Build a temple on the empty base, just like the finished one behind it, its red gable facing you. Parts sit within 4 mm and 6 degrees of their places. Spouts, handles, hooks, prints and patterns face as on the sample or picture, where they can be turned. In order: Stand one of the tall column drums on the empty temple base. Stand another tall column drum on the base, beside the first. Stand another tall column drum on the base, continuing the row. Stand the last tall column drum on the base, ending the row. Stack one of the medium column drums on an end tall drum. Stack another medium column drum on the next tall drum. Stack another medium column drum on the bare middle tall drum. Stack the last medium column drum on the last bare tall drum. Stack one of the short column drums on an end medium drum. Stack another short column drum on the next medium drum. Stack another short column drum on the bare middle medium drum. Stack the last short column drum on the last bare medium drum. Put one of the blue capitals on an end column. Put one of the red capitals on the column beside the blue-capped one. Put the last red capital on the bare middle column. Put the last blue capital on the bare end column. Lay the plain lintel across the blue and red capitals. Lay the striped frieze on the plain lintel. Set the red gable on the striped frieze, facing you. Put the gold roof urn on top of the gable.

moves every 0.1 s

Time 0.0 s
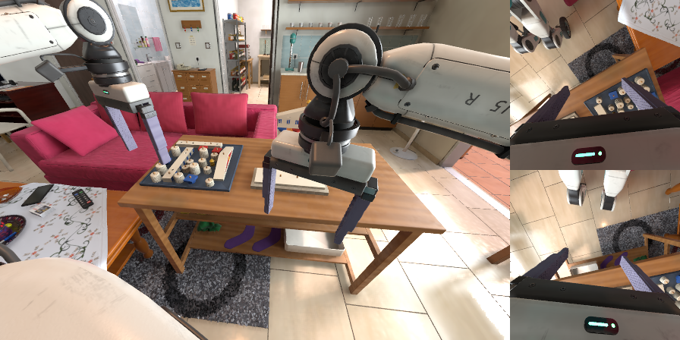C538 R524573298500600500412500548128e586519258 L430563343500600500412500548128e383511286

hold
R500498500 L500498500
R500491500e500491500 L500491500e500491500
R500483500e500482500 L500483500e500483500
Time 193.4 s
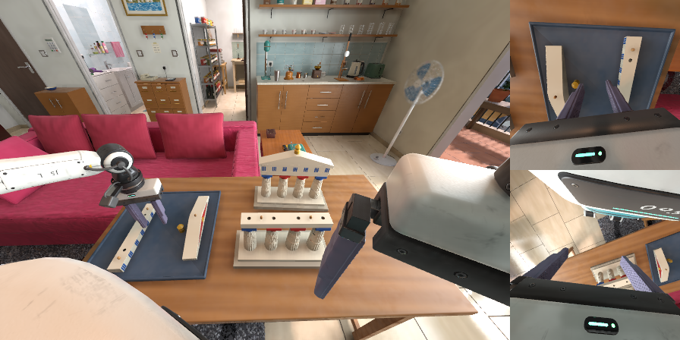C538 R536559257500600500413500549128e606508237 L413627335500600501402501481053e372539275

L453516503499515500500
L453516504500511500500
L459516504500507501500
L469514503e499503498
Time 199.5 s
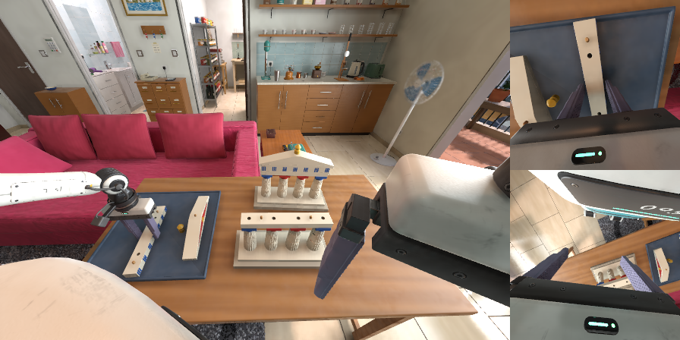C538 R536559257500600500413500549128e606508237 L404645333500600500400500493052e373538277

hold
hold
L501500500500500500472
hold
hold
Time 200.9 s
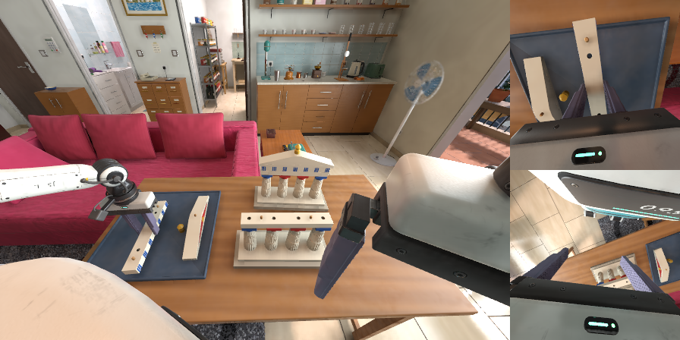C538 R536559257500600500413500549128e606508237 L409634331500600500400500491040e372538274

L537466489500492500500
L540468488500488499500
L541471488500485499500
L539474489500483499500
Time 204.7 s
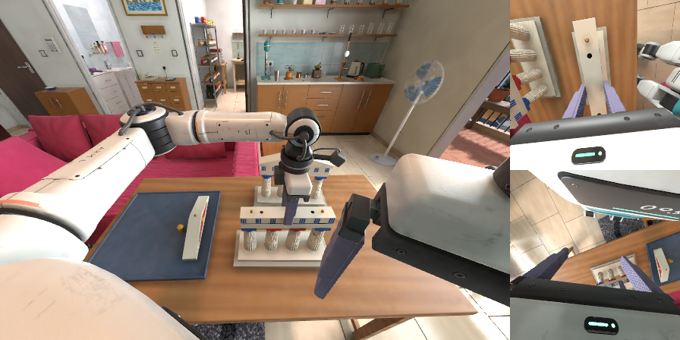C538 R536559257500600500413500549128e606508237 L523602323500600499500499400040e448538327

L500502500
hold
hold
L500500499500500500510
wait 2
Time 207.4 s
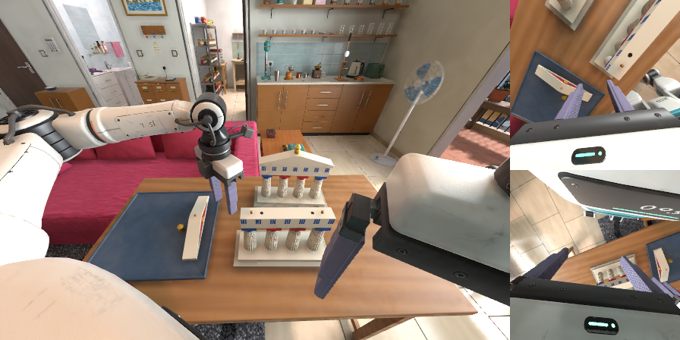C538 R536559257500600500413500549128e606508237 L478597329500600500572500431058e406536316

L476516512500481501500
L477516512500481501500
L477517512500482500500
L477517513500482500500
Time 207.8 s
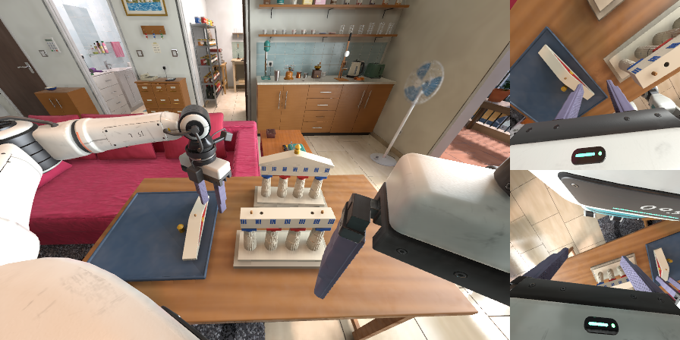C538 R536559257500600500413500549128e606508237 L469604334500600500587500451058e398539311

L477517513500481500500
L477517513500481500500
L478518512500482500500
L477519513501482500500
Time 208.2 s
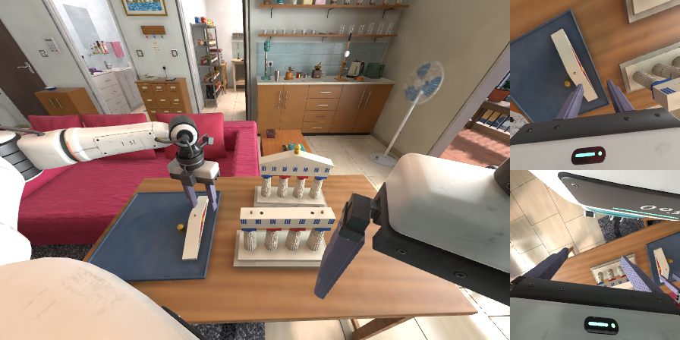C538 R536559257500600500413500549128e606508237 L458613340500600499598500482058e392541306

L476520514501482501500
L474525515500483500500
L473529515500486500500
L478529511500491500500
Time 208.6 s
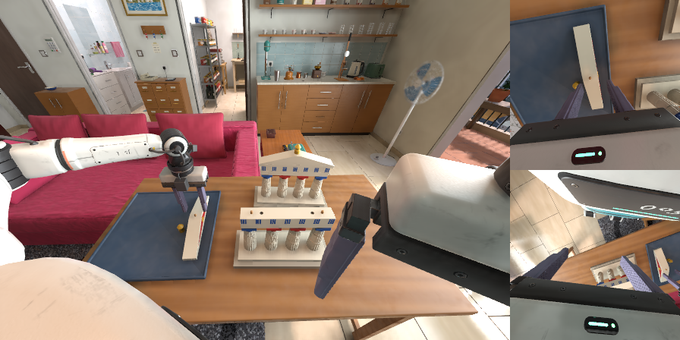C538 R536559257500600500413500549128e606508237 L446624347500600499600500505058e388543302

L487525507
L494517504
L499509502
hold
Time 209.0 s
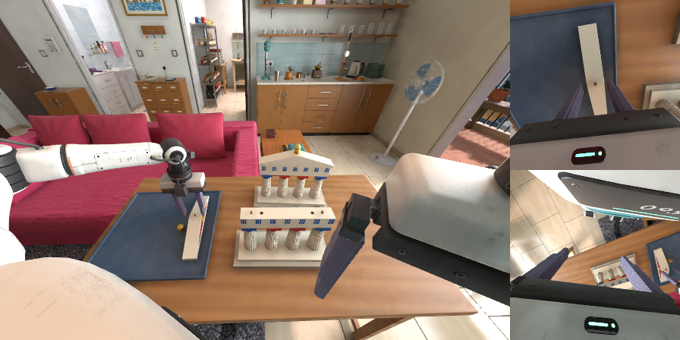C538 R536559257500600500413500549128e606508237 L444631348500600499600500506058e388544302

hold
L500500499
hold
L500500500
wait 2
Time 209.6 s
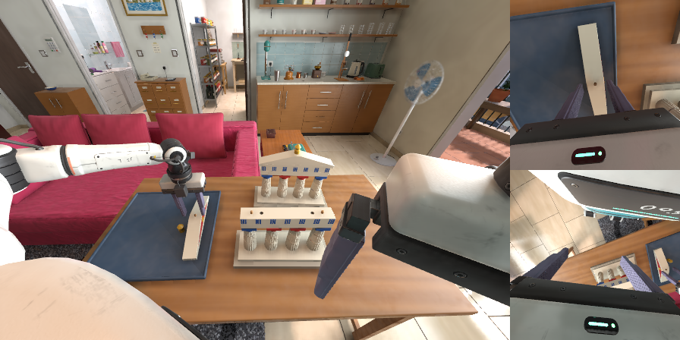C538 R536559257500600500413500549128e606508237 L444631348500600500600500506058e388544302

L500507501
L501516501
L501527501500499500500
L501532501
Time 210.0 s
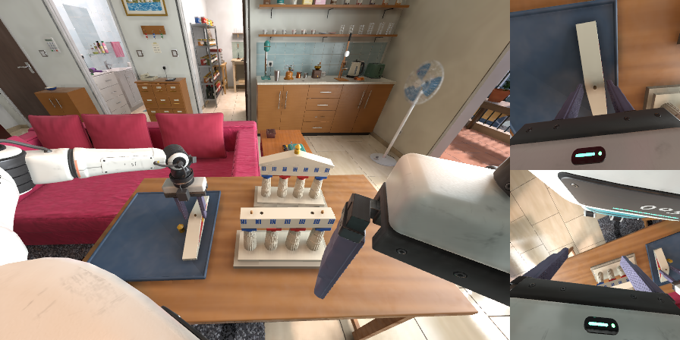C538 R536559257500600500413500549128e606508237 L444637349500600499600500507058e390546303

L500526500e505503505
L500515500
L500505500
hold
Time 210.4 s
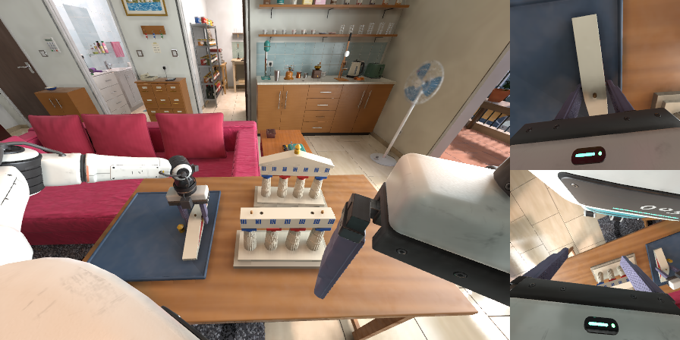C538 R536559257500600500413500549128e606508237 L444645349500600499600500507058e391547305

L500500500
L500500501500500500472
L500500500
hold
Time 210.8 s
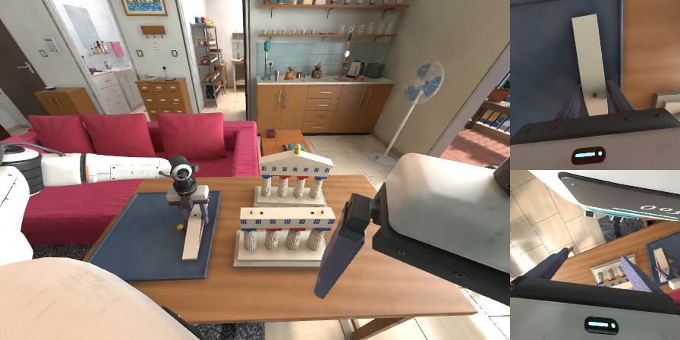C538 R536559257500600500413500549128e606508237 L444645349500600499600500507058e391547305

hold
hold
hold
L500499500
L500494500
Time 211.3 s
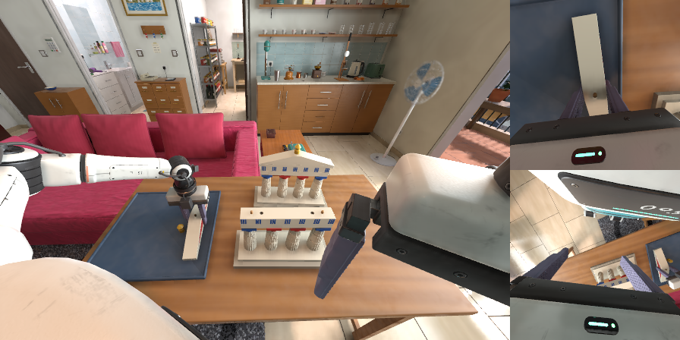C538 R536559257500600500413500549128e606508237 L444645348500600499600500507046e391547305

L500486500
L502472501
L504459500
L509453498
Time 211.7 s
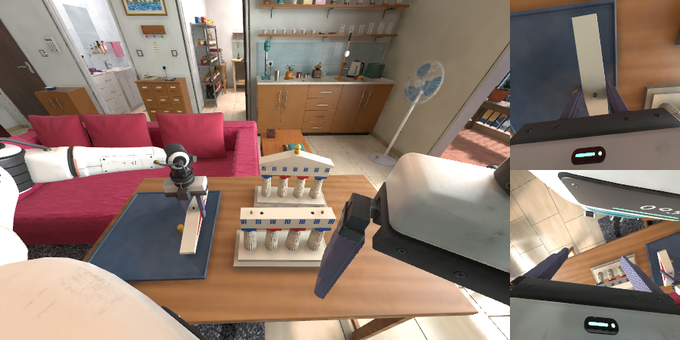C538 R536559257500600500413500549128e606508236 L445632348500600500600500507046e389545303

L514453495
L520455493
L526458492500501500500
L530462491500505500500
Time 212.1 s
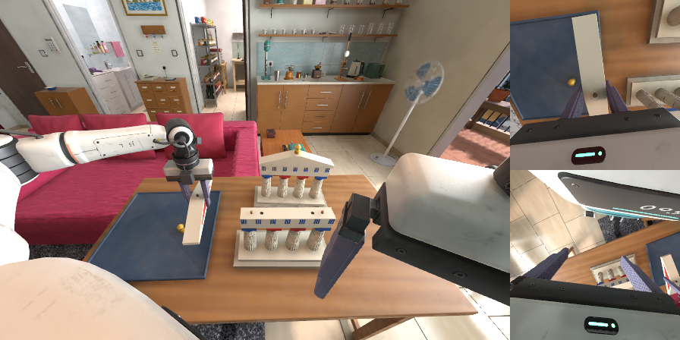C538 R536559257500600500413500549128e606508237 L455613345500600500600500506046e391542305

L531467490500510500500e515493516
L528474491500515500500e516493513
L525481492500518500500e515493512
L523484493500518500500
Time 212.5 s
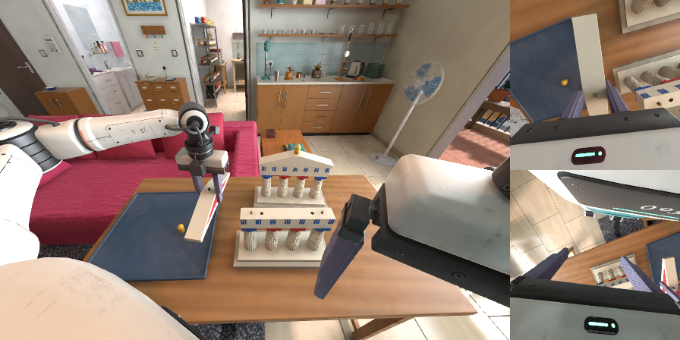C538 R536559257500600500413500549128e606508237 L467604341499600500598501482046e398540311

L522485494500518500500
L522486493500519499500
L522488492500519499500
L523488493500518500500
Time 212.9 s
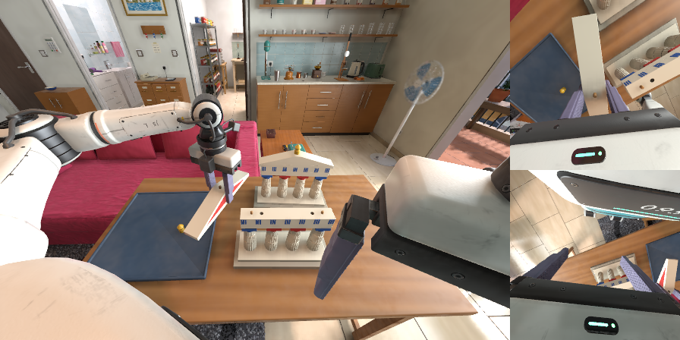C538 R536559257500600500413500549128e606508237 L477599338500600500589500455046e404538315

L523488493500518500500
L523489493500518500500
L523489492500518499500
L523489492500518499500
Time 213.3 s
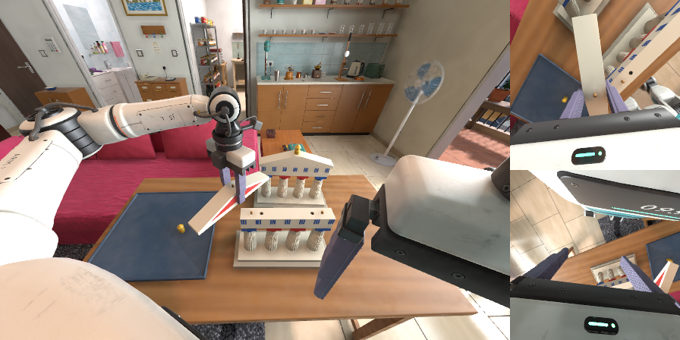C538 R536559257500600500413500549128e606508237 L485595335500600500575500434046e413537320

L523490493500518500500
L523491493500519500500e522494508
L524492492500519499500e522494507
L524492492501518499500e521494506
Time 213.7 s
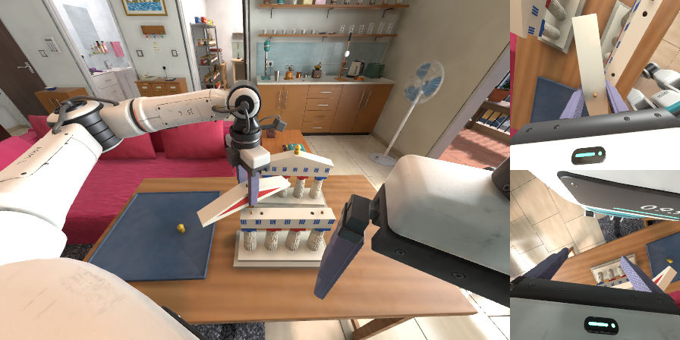C538 R536559257500600500413500549128e606508237 L497591332500600500550500413046e422535323

L524491492501518500500e523495506
L524492492500518500500e523494505
L524492492500518499500
L525492492500518499500
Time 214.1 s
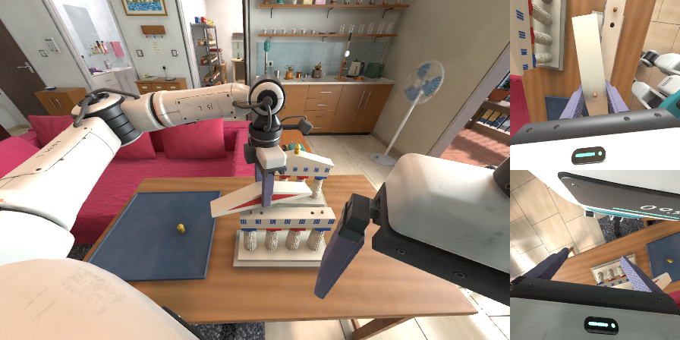C538 R536559257500600500413500549128e606508237 L508588328500600500524500403046e432532326

L527493491500518500500
L530495490500516500500
L532498490500513500500
L525505492500507500500
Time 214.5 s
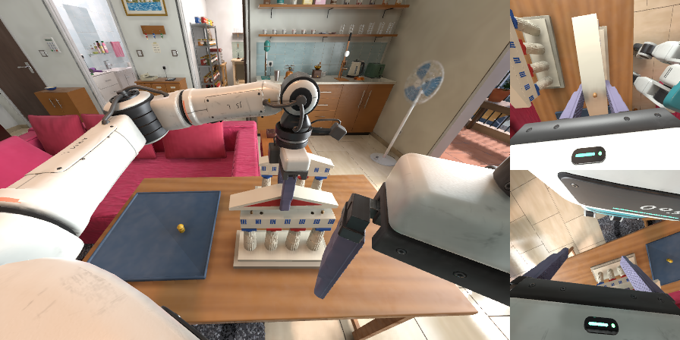C538 R536559257500600500413500549128e606508237 L521588324499600500501500400046e445531327

L515510495
L507509498500500499500
L502505500
hold
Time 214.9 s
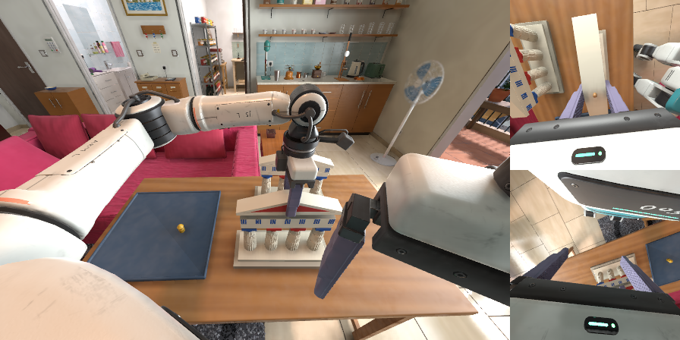C538 R536559257500600500413500549128e606508237 L524592323500600500501500400046e449533327

L499499499
hold
L500498500
L500498500500501500500
hold
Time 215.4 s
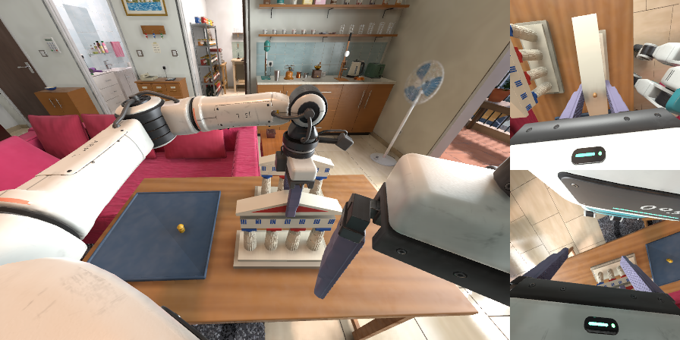C538 R536559257500600500413500549128e606508236 L524592323500600500500500400046e449533327

hold
L500501500
L500504500501500500500
L500506500
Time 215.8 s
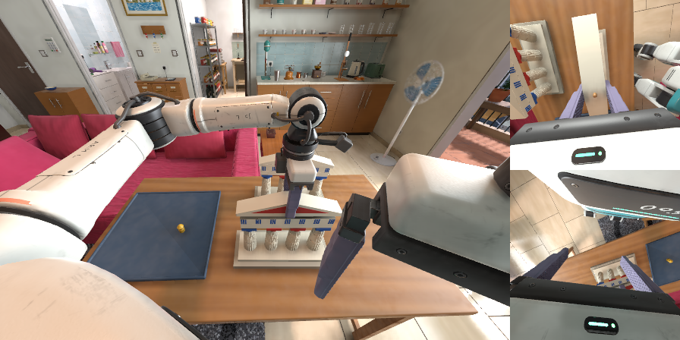C538 R536559257500600500413500549128e606508237 L524593323500600500500500400046e449534327

L500505500
L500504499
L500503499
L500501500
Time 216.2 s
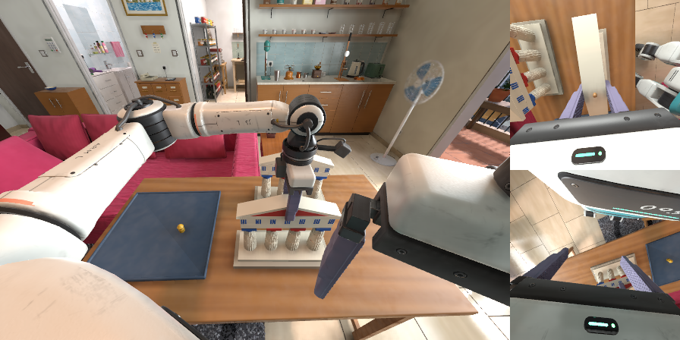C538 R536559257500600500413500549128e606508237 L524596323500600501500501400046e449535327

L500499500
hold
hold
L500500499500501500510
L500500499500501500509
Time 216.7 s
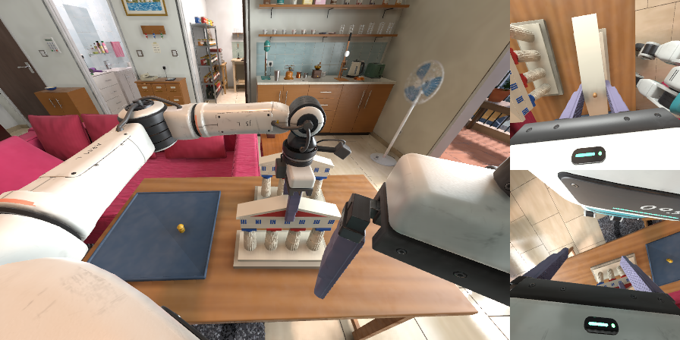C538 R536559257500600500413500549128e606508237 L524596323500600501499501400047e449535327

L500500500500500500500
hold
L499497500
L499491500499500500500
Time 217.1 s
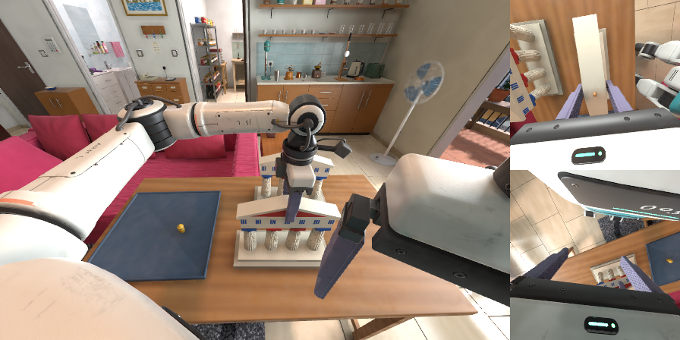C538 R536559257500600500413500549128e606508237 L524595323500600500500500400055e449535327

L499480499
L497468499
L490463498
L481466496
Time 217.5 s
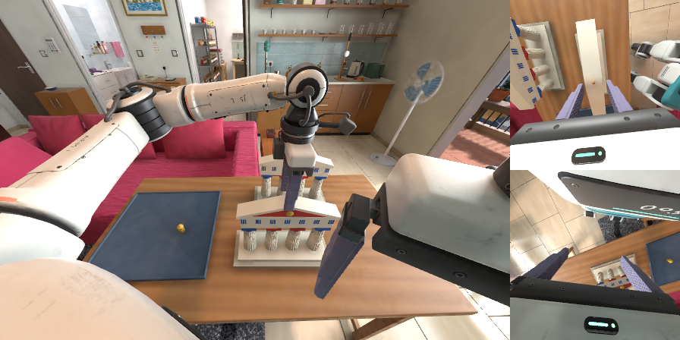C538 R536559257500600500413500549128e606508237 L520582323500600500500500400055e448530327

L472478494
L463494491
L455507492500500500479
L451515496500501500500
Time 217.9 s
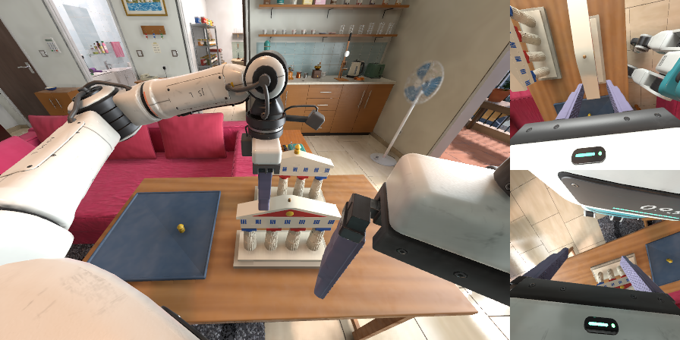C538 R536559257500600500413500549128e606508237 L503580320501600501499501400055e433529326

L449519500
L449520505499501501500e448510483
L449520509
L450520512500501501500
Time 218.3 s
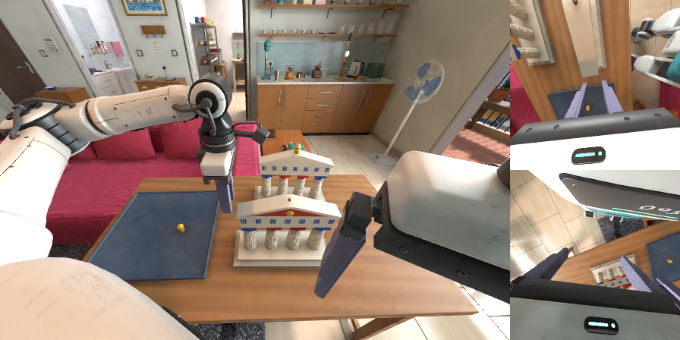C538 R536558257500600500413500549128e606508237 L481588322501600500498500400034e409534318

L451520514500501501500
L451519516500501501500
L452520518500501501500
L453522518
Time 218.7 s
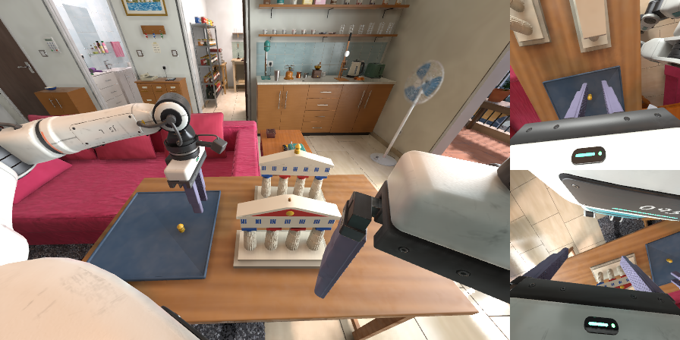C538 R536558257500600500413500549128e606508237 L459598329500600500496500400034e391539305

L454525518500501500500
L456528517
L459531516500501501500
L463536514
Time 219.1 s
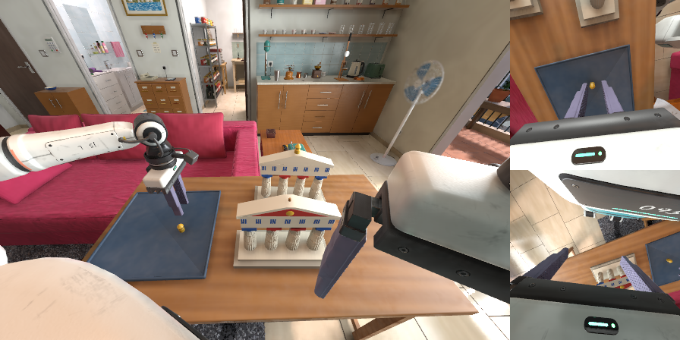C538 R536558257500600500413500549128e606508237 L440611337500600499495499400034e381540293

L469541512501501500500
L476545510501501500500
L484542507
L492536503
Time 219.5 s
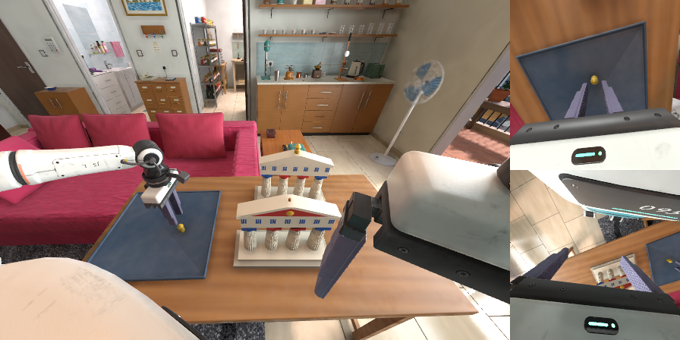C538 R536558257500600500413500549128e606508237 L431629340500600499494499400034e379541290

L497525501
L499514500
L500506500
hold
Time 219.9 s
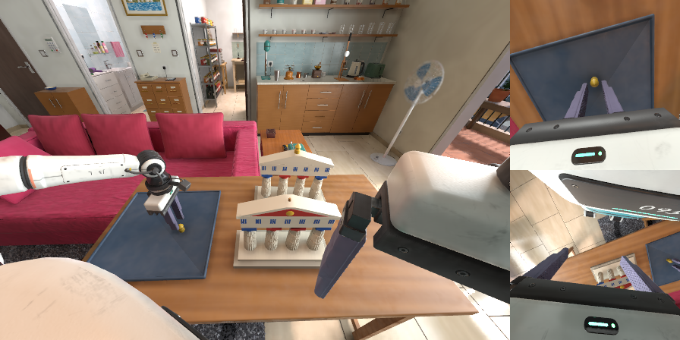C538 R536558257500600500413500549128e606508237 L430635340500600500494500400034e380542291

hold
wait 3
L501505500
L501511501
L501517501
